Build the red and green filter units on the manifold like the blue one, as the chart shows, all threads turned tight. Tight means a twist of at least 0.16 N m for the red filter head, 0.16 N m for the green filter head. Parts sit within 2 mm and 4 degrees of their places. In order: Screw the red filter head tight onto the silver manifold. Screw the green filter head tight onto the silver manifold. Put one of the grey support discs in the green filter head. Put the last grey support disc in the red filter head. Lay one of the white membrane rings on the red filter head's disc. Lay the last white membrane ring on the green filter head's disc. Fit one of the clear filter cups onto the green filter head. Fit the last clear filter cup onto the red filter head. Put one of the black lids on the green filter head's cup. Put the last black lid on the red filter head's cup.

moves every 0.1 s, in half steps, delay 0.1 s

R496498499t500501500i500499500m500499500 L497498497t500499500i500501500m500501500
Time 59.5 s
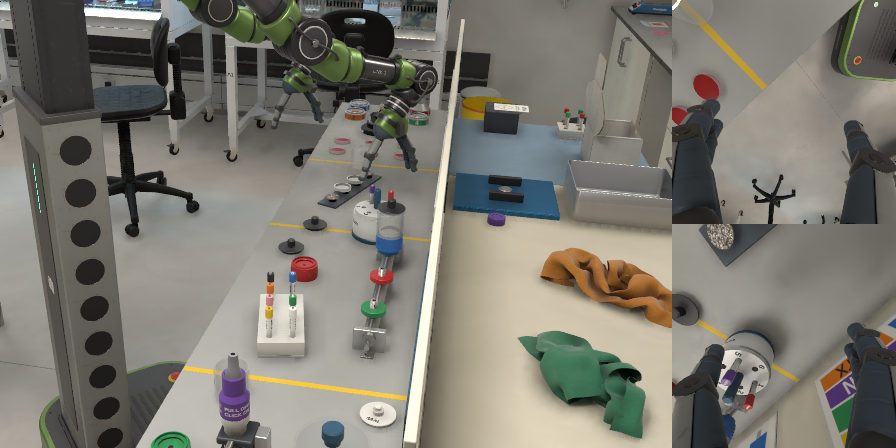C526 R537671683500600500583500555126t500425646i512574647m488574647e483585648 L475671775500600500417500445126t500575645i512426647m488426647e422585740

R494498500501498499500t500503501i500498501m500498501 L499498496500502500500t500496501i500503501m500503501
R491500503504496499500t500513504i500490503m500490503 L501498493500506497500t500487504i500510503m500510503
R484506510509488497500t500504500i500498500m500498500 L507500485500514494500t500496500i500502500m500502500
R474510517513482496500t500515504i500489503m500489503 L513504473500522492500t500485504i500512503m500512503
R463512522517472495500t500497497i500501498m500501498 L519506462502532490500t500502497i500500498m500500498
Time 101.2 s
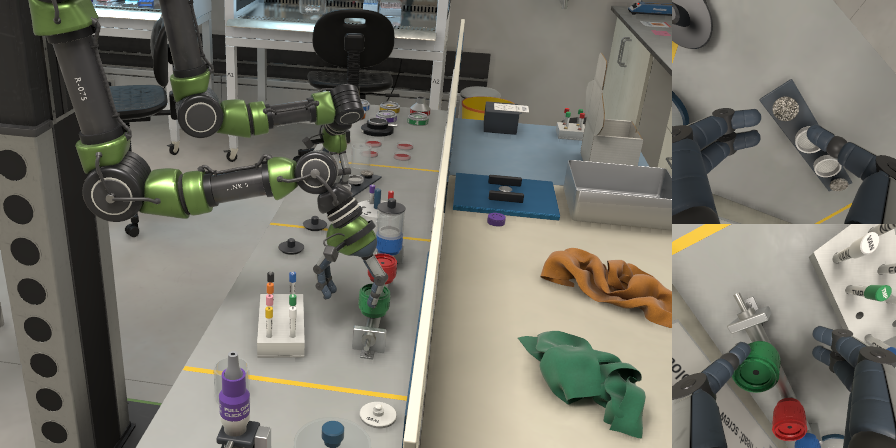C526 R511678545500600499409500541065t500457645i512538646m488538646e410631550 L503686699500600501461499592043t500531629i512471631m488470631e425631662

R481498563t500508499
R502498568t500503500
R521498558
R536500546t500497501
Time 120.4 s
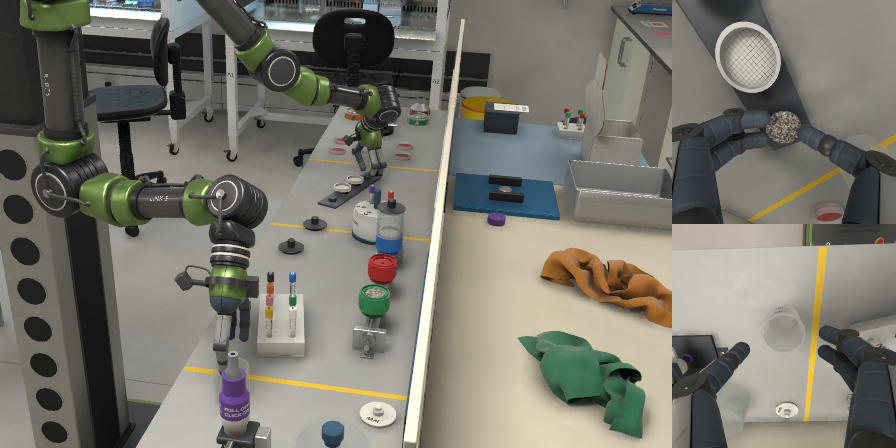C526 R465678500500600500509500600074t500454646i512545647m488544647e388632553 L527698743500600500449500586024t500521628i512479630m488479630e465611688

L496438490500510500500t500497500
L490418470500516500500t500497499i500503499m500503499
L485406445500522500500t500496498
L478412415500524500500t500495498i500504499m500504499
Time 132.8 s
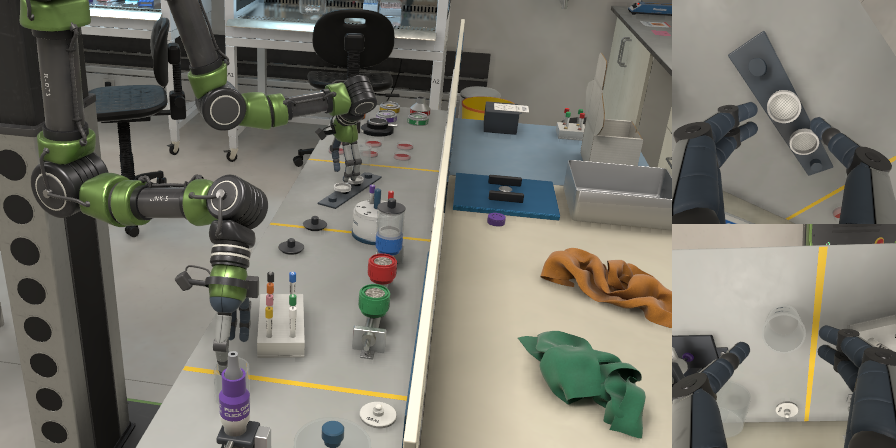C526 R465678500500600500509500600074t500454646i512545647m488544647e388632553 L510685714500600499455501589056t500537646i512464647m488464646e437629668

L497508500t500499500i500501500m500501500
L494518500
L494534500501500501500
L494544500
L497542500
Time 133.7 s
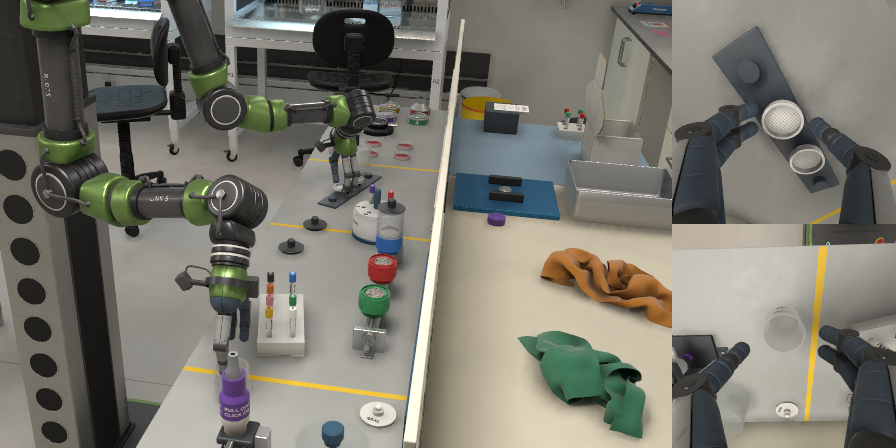C526 R465678500500600500509500600074t500454646i512545647m488544647e388632553 L509694714499600500455500589054t500537646i512465647m488465646e437628668

hold
L497498500
hold
Lt500491500i500509500m500508500
Lt500498500i500502500m500501500
Lt500494498i500505499m500504499
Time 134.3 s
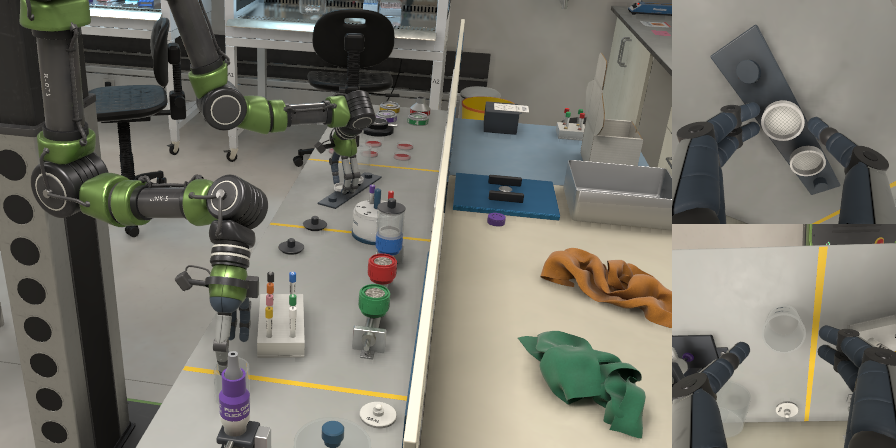C526 R465678500500600500509500600074t500454646i512545647m488544647e388632553 L509695714500600500455500589047t500532646i512468647m488468647e437628668

Lt500494500i500505500m500505500
Lt500495500m500505500
Lt500496500i500504500m500504500
Lt500498500i500501500m500501500
Lt500495498i500503499m500503499
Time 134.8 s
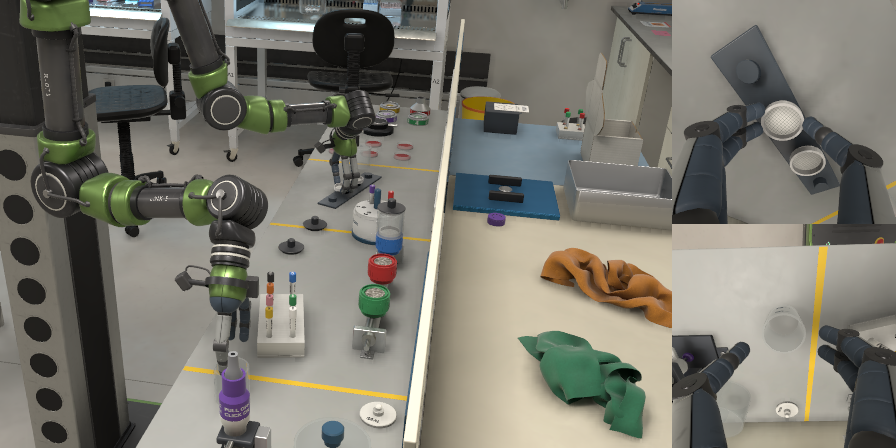C526 R465678500500600500509500600074t500454646i512545647m488544647e388632553 L509694714500600500455500589039t500529646i512472647m488471647e437628668

L499494499
L499482499500502500500t500494499i500505499m500505499
L497464491500508500500
L495442480500518500500
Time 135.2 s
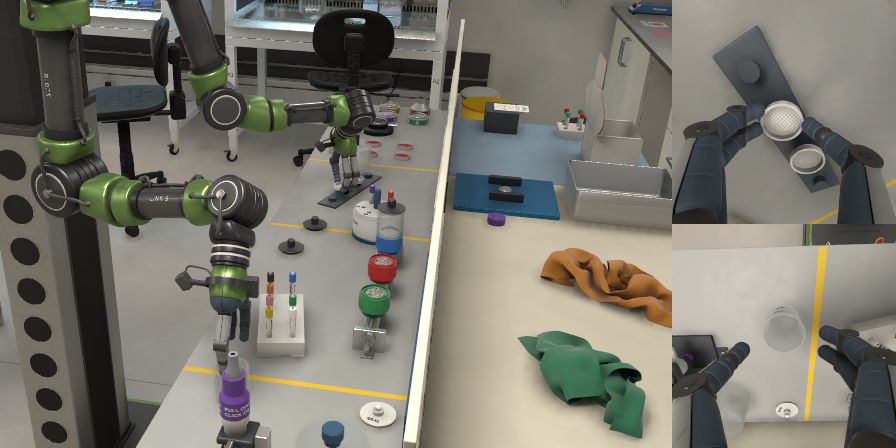C526 R465678500500600500509500600074t500454646i512545647m488544647e388632553 L509693714500600500456500590039t500528645i512472647m488471646e437628668

L491432453500530500500
L487432421500540500500
L484440392500546500500
L484450375500548500500
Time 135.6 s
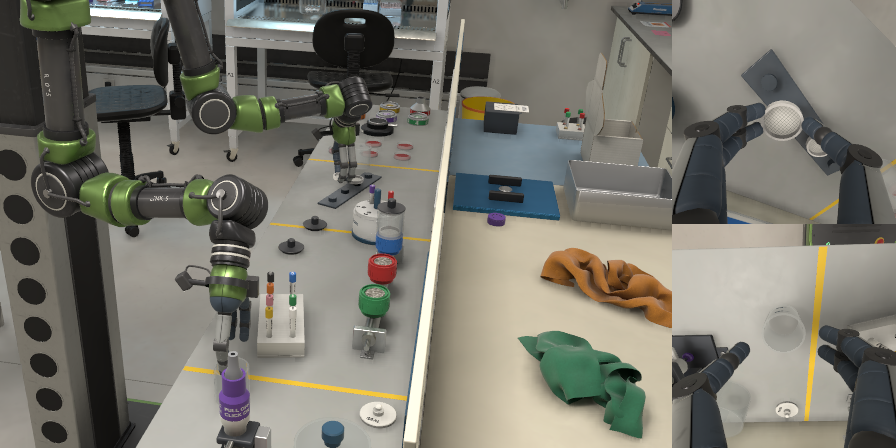C526 R465678500500600500509500600074t500454646i512545647m488544647e388632553 L508683706500600500471500596038t500528645i512472647m488471646e432630665

L484454367500550500500
L489456363499550499500
L490458361497548500500
L494458360497546500500
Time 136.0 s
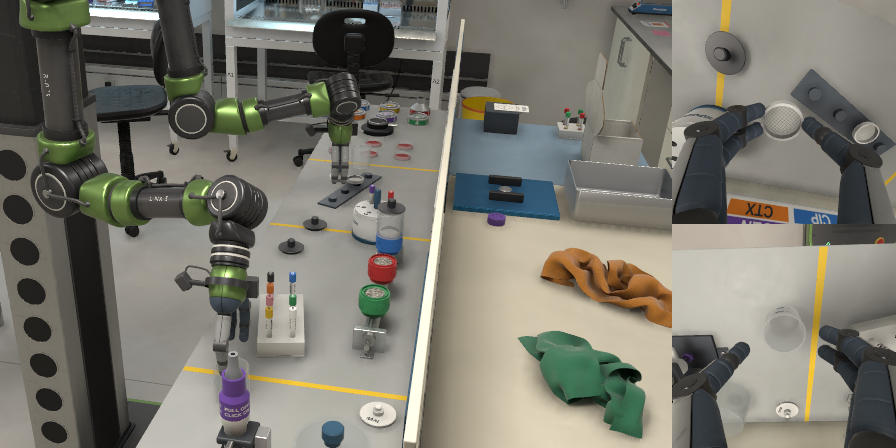C526 R465678500500600500509500600074t500454646i512545647m488544647e388632553 L506675685500600501499499600038t500528645i512472647m488471646e422631660

L497458360499544501500
L501456359497544500500
L506456360497540500500
L511456360497538500500
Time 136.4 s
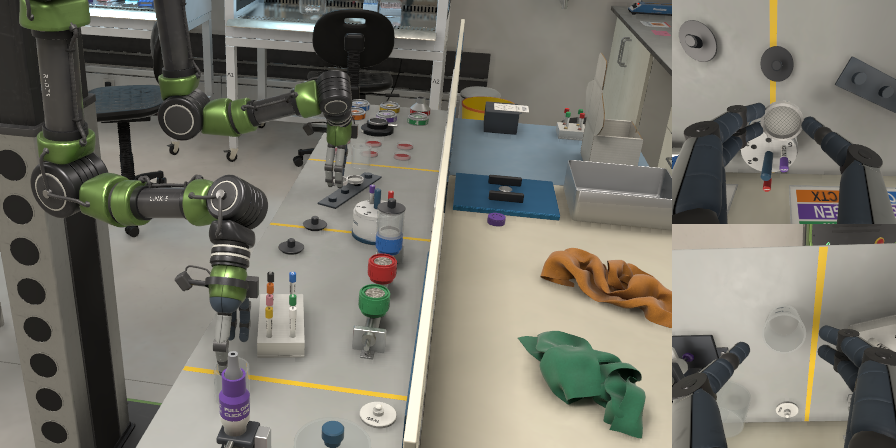C526 R465678500500600500509500600074t500454646i512545647m488544647e388632553 L506669662500600501524499597038t500528645i512472647m488471646e419632658

L514456360497536500500
L518456362497534500500
L524456362499530501500
L527456362500528500500
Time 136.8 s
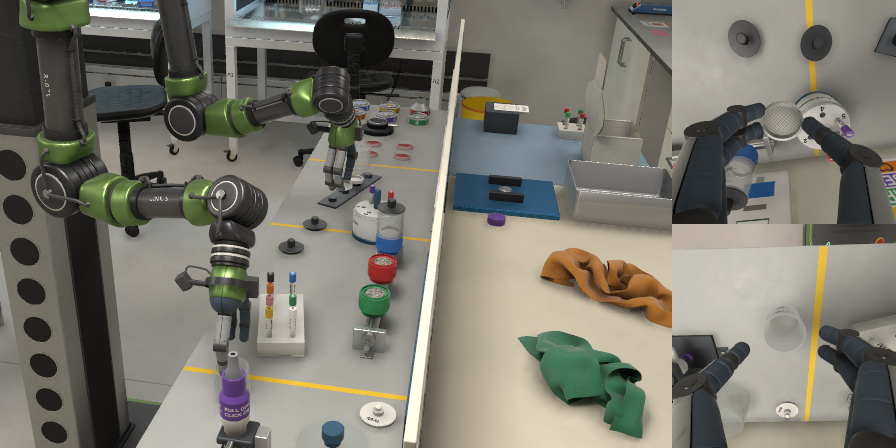C526 R465678500500600500509500600074t500454646i512545647m488544647e388632553 L509662639500600500543500590038t500528645i512472647m488471646e423631655

L531456363500526500500
L534456366499524499500
L538456367497520500500
L542456369497518500500
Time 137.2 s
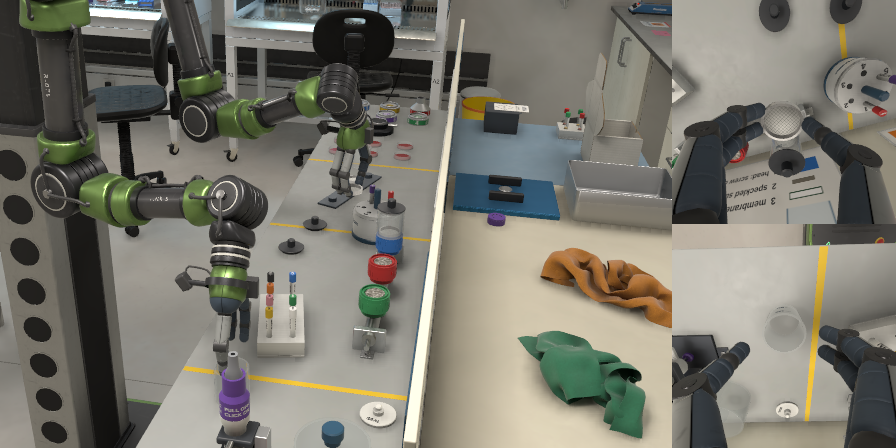C526 R465678499500600500509500600074t500454646i512545647m488544647e388632553 L514655617500600501555499583038t500528645i512472647m488471646e434629647

L548456369497516500500
L552458370499516499500
L554472375499514499500
L551494386499512499500
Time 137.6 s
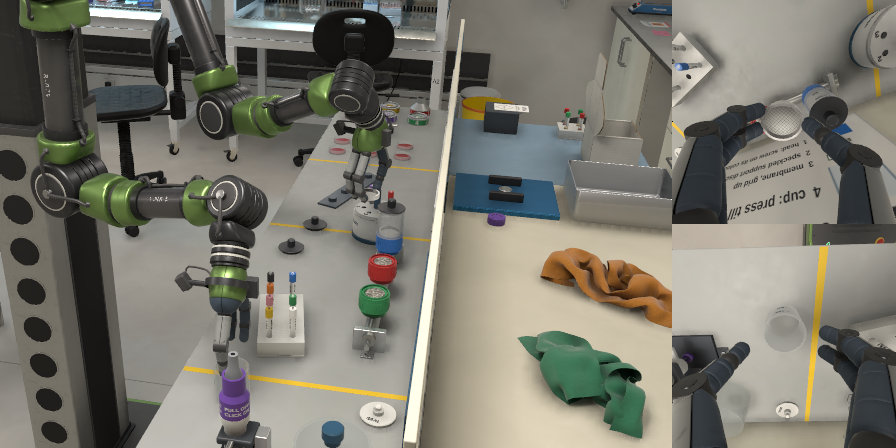C526 R465678499500600500509500600074t500454646i512545647m488544647e388632553 L522648596500600501563500578038t500528645i512472647m488471646e446623634

L542524406500510500500
L530554431499510499500
L517566458499508499500
L507560479
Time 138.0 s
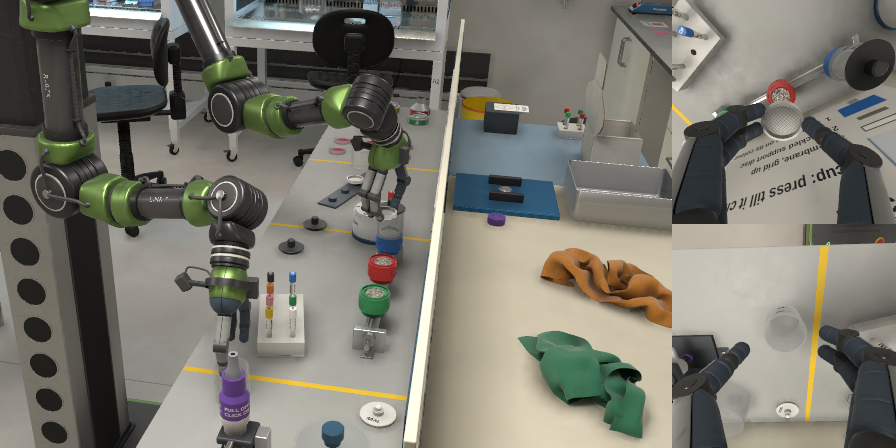C526 R465678499500600500509500600074t500454646i512545647m488544647e388632553 L529653580500600501567499574038t500528645i512472647m488471646e454615623

L501542493497504500500
L500522500
hold
hold
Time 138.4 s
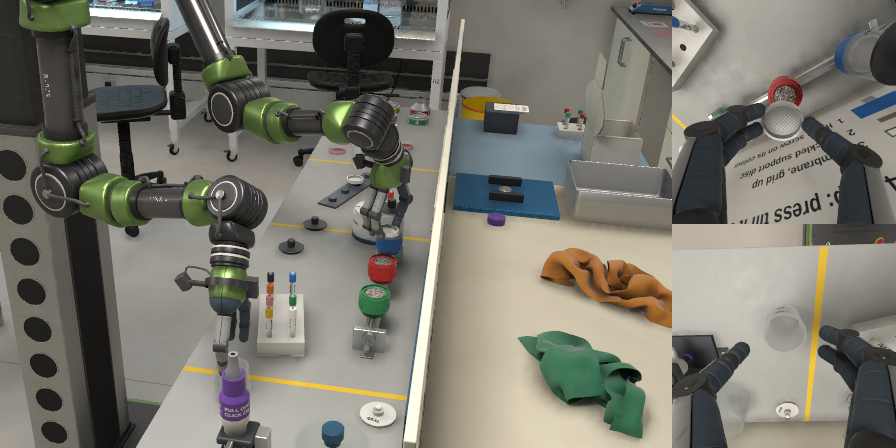C526 R465678499500600500509500600074t500454646i512545647m488544647e388632553 L530659578500600500569500572038t500528645i512472647m488471646e454615623

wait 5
L499498504
hold
hold
L496510507
L496524510
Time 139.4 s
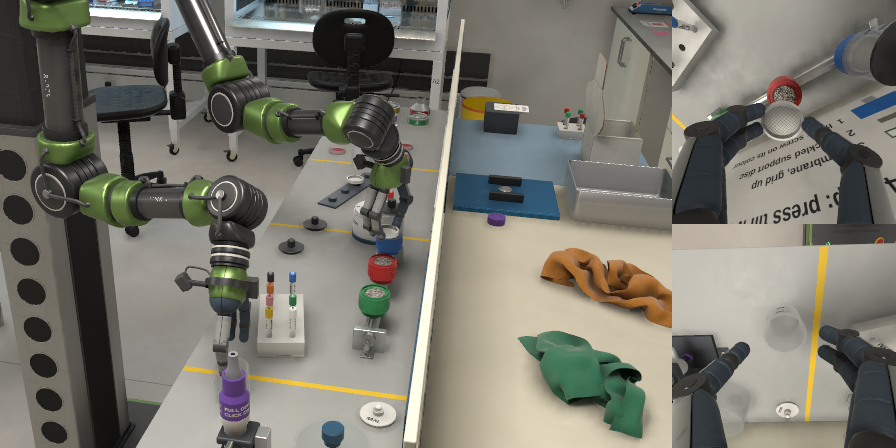C526 R465678499500600500509500600074t500454646i512545647m488544647e388632553 L530660579500600500569500572038t500528645i512472647m488471646e454615623

L494546511
L494564511501500499500
L494566508
L496558507
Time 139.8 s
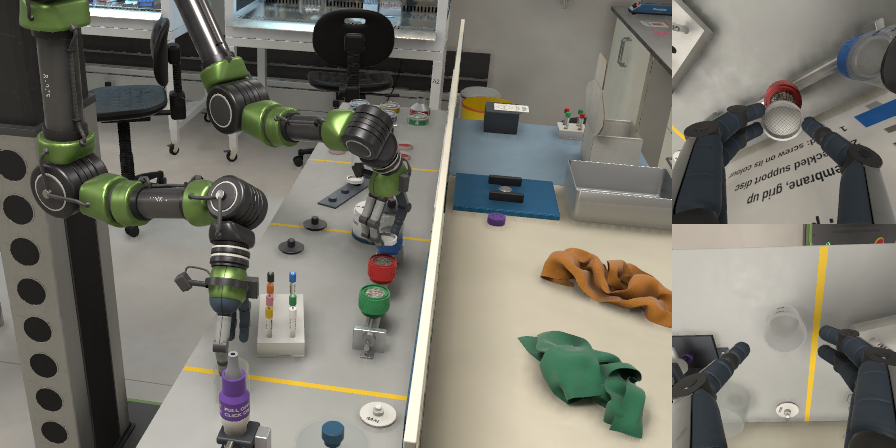C526 R465678499500600500509500600074t500454646i512545647m488544647e388632553 L530666580500600500569500572038t500528645i512472647m488471646e453616624

L497542503
L497530503t500496499i500503499m500504499
Lt500499500i500501500m500501500
Lt500501500i500499500m500499500
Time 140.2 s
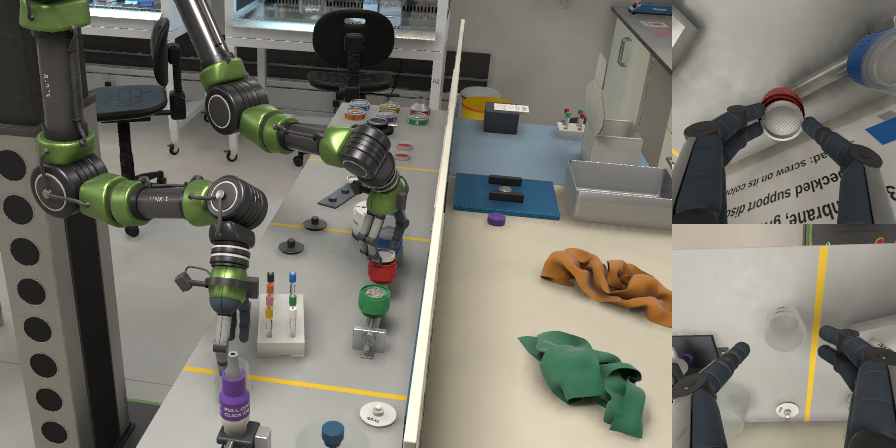C526 R465678499500600500509500600074t500454646i512545647m488544647e388632553 L529674580500600501569499572038t500528645i512472647m488471646e452616625

Lt500502500i500498500m500498500
Lt500503500i500496500m500497500
Lt500504500i500496500m500496500
Lt500504500m500497500
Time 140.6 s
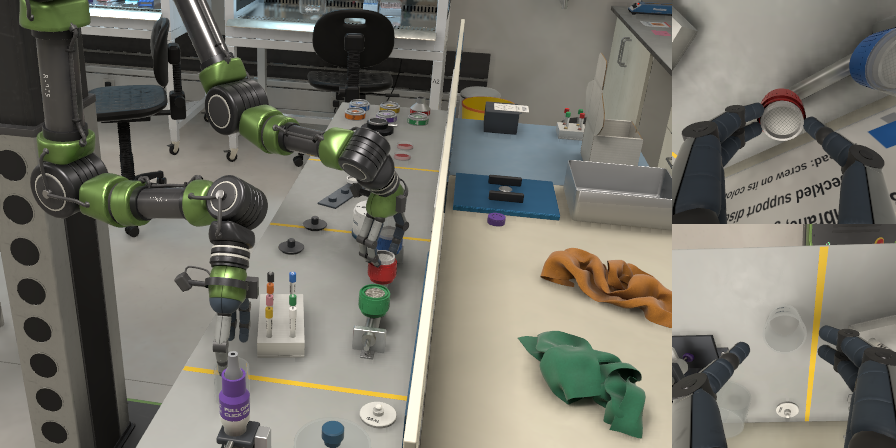C526 R465678499500600500509500600074t500454646i512545647m488544647e388632553 L529675580500600501569499572043t500530646i512470647m488469646e452616625

Li500498500m500499500
hold
hold
L499488501t500503500i500497500m500498500
L499474501t500504500i500496500m500497500
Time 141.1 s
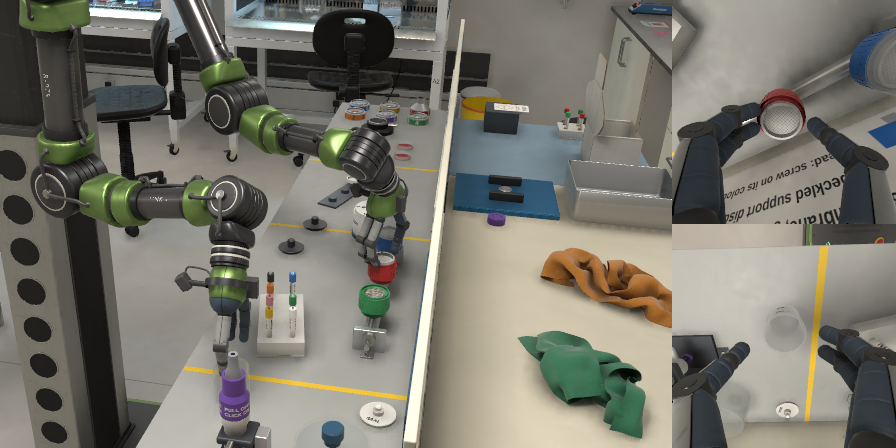C526 R465678499500600500509500600074t500454646i512545647m488544647e388632553 L529675580500600501569499572049t500534645i512467647m488467646e452617625

L499448504i500497500
L496424507500498500500
L494398517
L488382528
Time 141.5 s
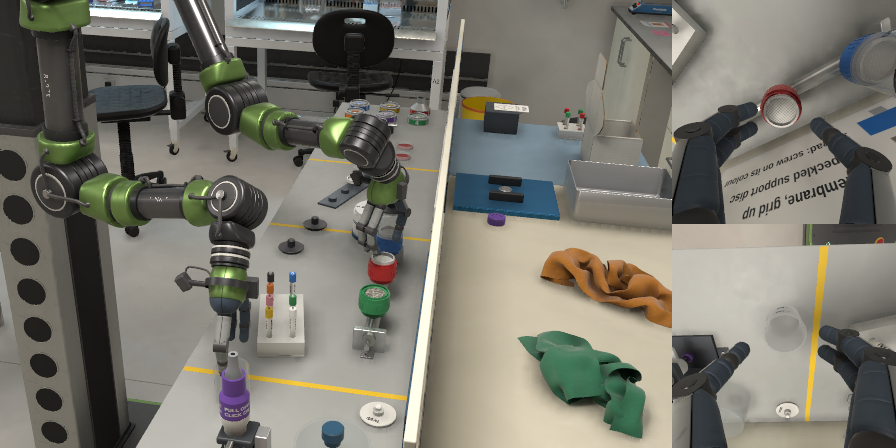C526 R465678499500600500509500600074t500454646i512545647m488544647e388632553 L529667581501600501569499572056t500537645i512464647m488464646e452617625

L481380549500498500500
L474392570
L465420596500496500500
L458450614
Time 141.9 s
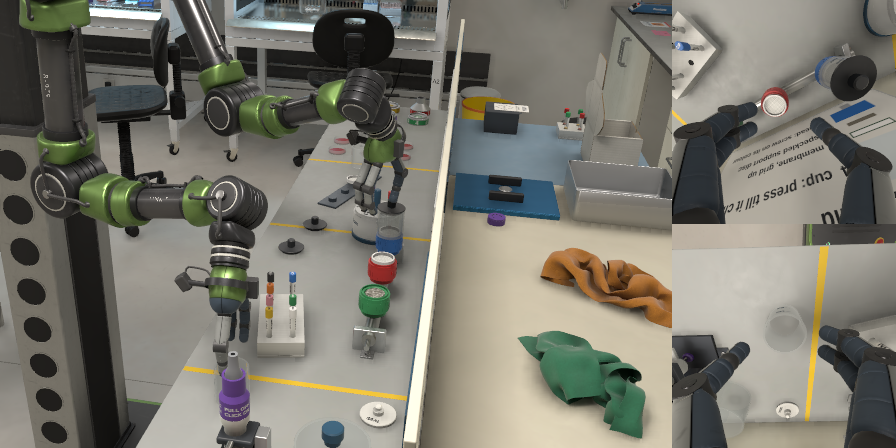C526 R465678499500600500509500600074t500454646i512545647m488544647e388632553 L527648588501600500568499573056t500537645i512464647m488464646e451618627

L455484625
L453508630501498501500
L455526631501496501500
L458536631
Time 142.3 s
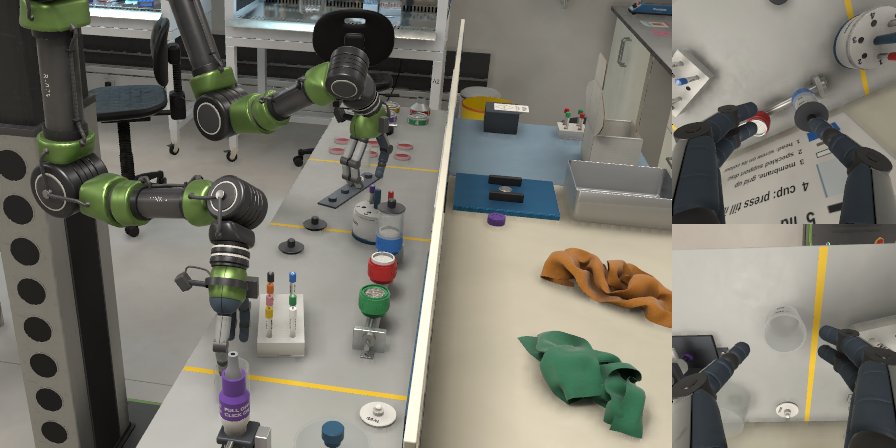C526 R465678499500600500509500600074t500454646i512545647m488544647e388632553 L520645608501600500567499574056t500537645i512464647m488464646e443624638

L463540631
L469542631500498500500
L475542631500498500500
L479542633
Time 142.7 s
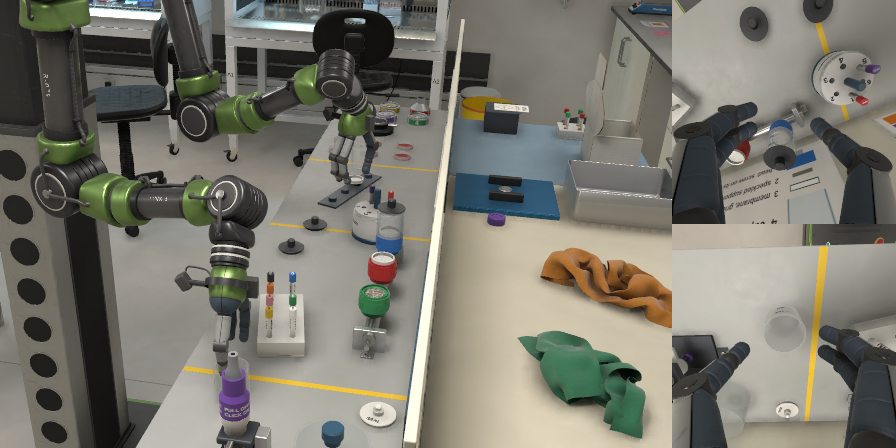C526 R465678499500600500509500600074t500454646i512545647m488544647e388632553 L514652629501600500566500575056t500537645i512464647m488464646e432630650

L482542633500496500500
L486542634
L489542634
L492542634501498499500
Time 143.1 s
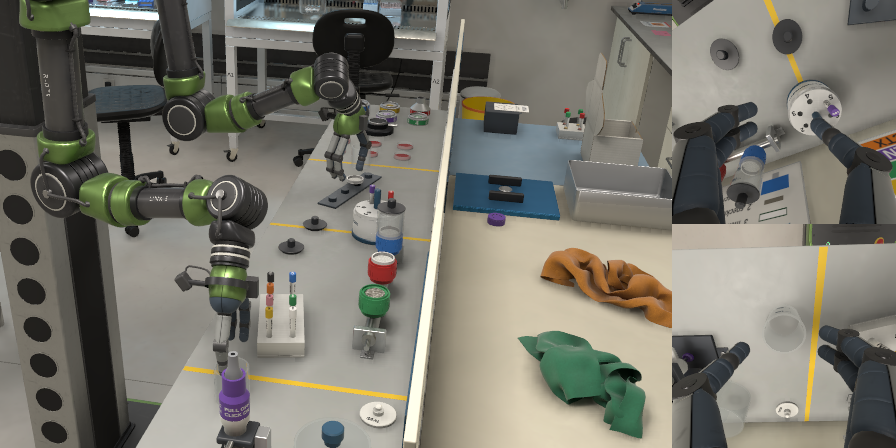C526 R465678500500600500509500600074t500454646i512545647m488544647e388632553 L512659651500600499565500576056t500537645i512464647m488464646e422631657

L496542633
L499542633503496500500
L501542633
L503542634
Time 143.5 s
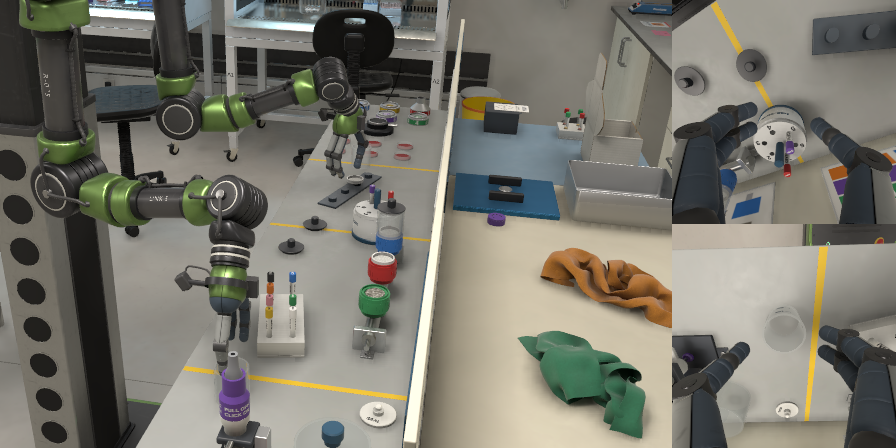C526 R465678500500600500509500600074t500454646i512545647m488544647e388632553 L511666673500600500564500577056t500537645i512464647m488464646e417632659

L507542636501498499500
L509542634
L511542634501496499500
L513540633
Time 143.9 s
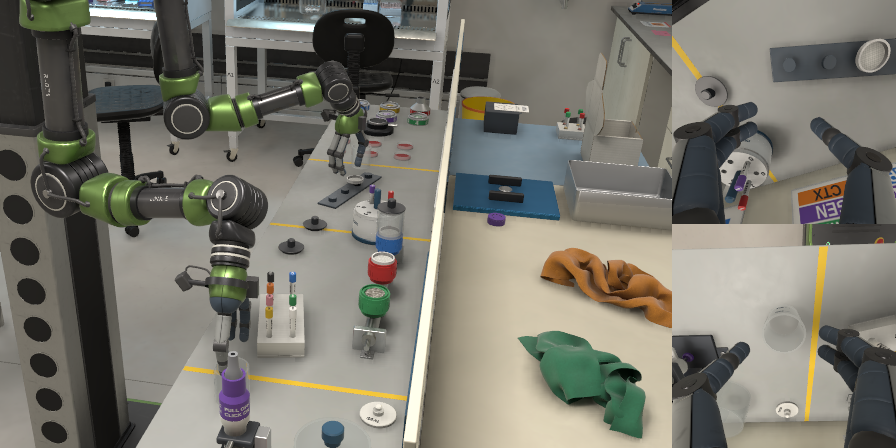C526 R465678500500600500509500600074t500454646i512545647m488544647e388632553 L513673694500600500563501578056t500537645i512464647m488464646e419632660

L516540633
L517538632501498499500
L517536620
L516532605501498499500
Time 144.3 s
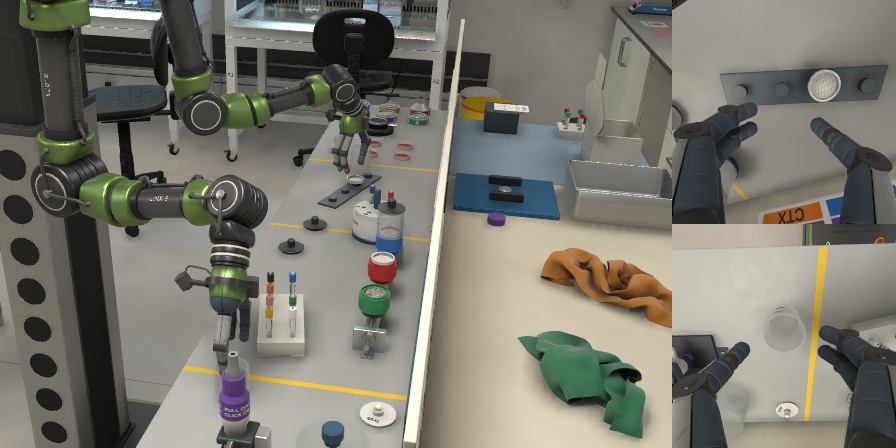C526 R465678500500600500509500600074t500454646i512545647m488544647e388632553 L516680716500600499562500579056t500537645i512464647m488464646e426631665

L511524579
L507514555
L504506530
hold
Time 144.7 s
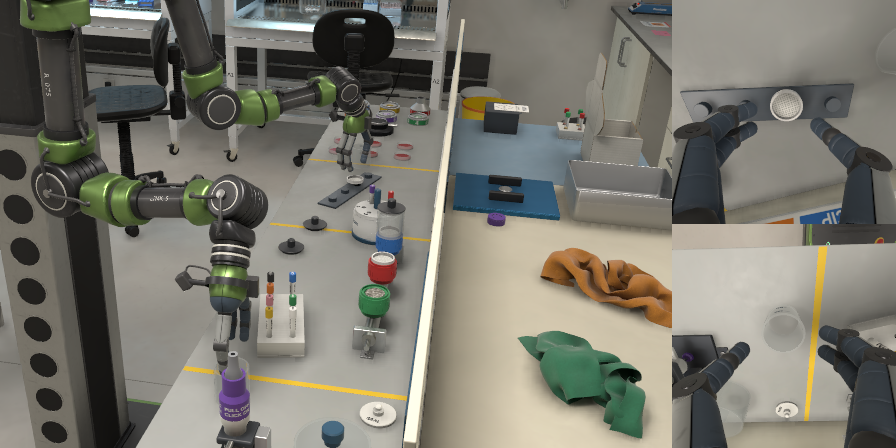C526 R465678500500600500509500600074t500454646i512545647m488544647e388632553 L518684729500600500561500579056t500537645i512464647m488464646e432629670

hold
L499498501
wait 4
L499498496
hold
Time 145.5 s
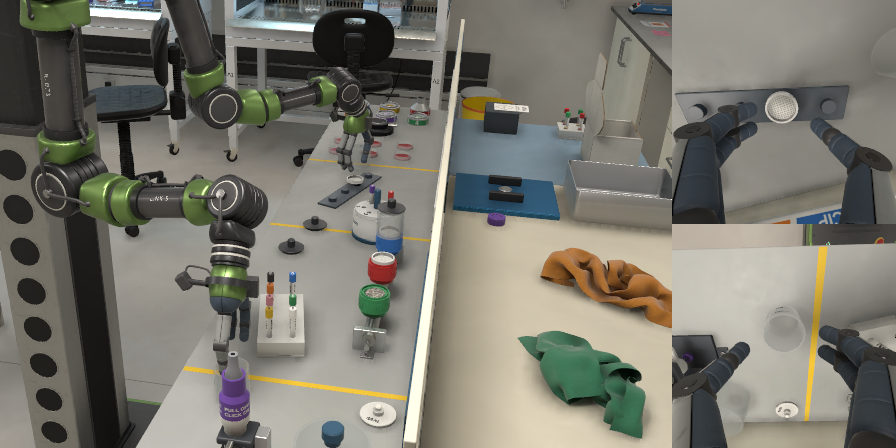C526 R465678500500600500509500600074t500454646i512545647m488544647e388632553 L518684730500600500561500579056t500537645i512464647m488464646e433629671

hold
hold
hold
L499508499t500498500i500502500m500502500
L499520499t500494499i500504499m500504499
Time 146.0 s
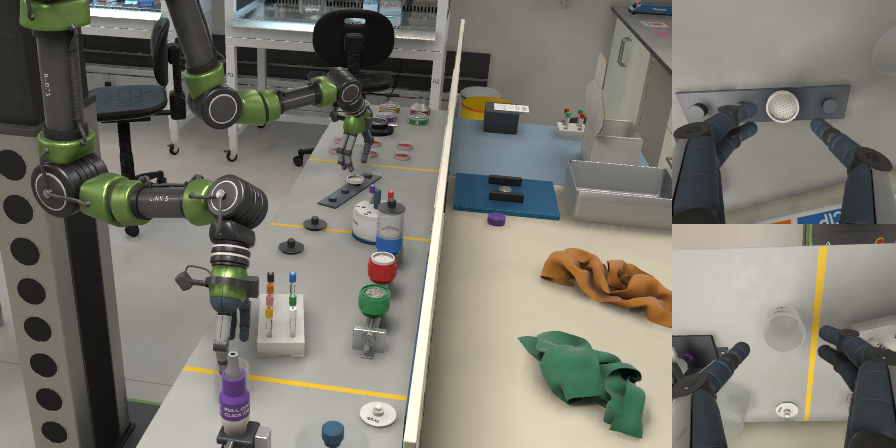C526 R465678500500600500509500600074t500454646i512545647m488544647e388632553 L518684729500600500561500579056t500537645i512464647m488464646e433629671

L499538499t500498500i500502500m500501500
L497550497t500501500i500499500
L499548499
L499538499
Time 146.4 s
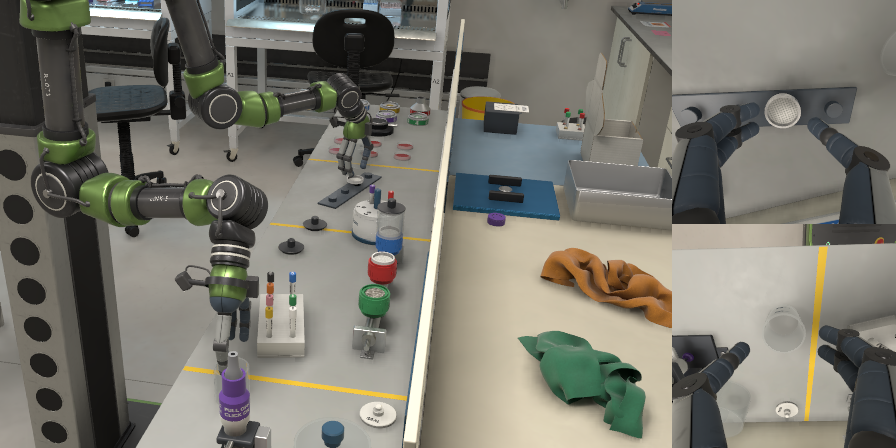C526 R465678500500600500509500600074t500454646i512545647m488544647e388632553 L518689729500600500561500579051t500535645i512466646m488466646e433629671

L499522499
hold
hold
hold
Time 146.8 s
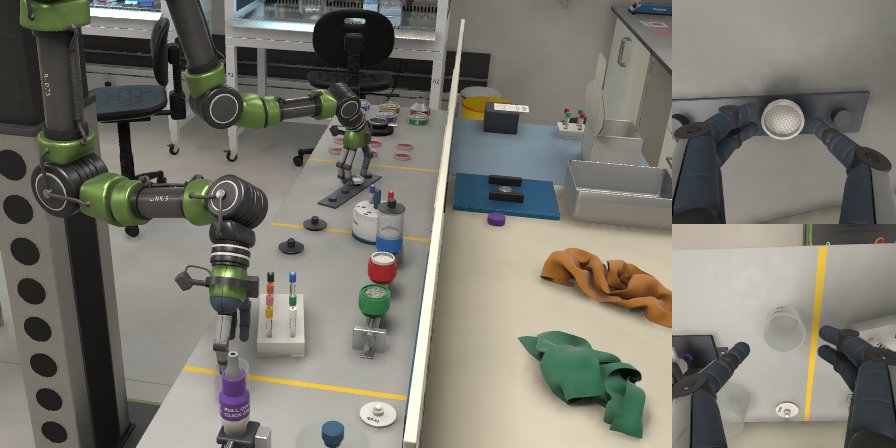C526 R465678500500600500509500600074t500454646i512545647m488544647e388632553 L518694729500600500561500579053t500536645i512465646m488465646e434629671

hold
Lt500492500i500508500m500508500
Lt500498500i500501500m500501500
Lt500495499i500504499m500504499
Lt500495500i500505500m500505500
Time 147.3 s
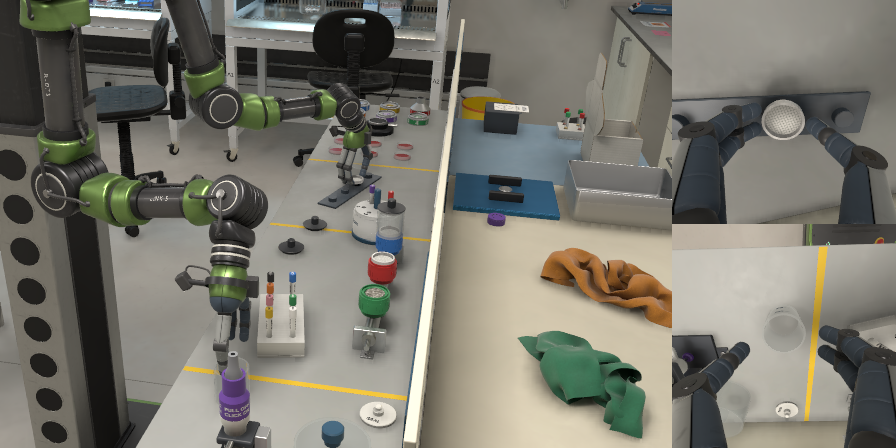C526 R465678500500600500509500600074t500454646i512545647m488544647e388632553 L518694729500600500561500579046t500532645i512469646m488469646e433629671

Lt500496500i500504500m500504500
Lt500496501i500504501m500504501
Lt500499500i500500501m500501500
Lt500496499i500502499m500503499
Lt500495499i500504499m500504499
Lt500494499i500505499m500505499
